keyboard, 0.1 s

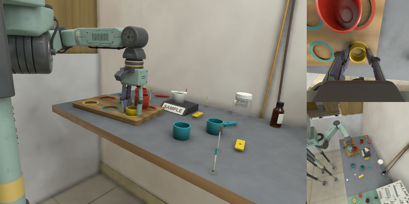R -61 236 727, 0 100 0, 83 0 -55, 45. Base. Camera 273, 2 27 96, 100 -6 0

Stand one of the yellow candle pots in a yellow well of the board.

> z11
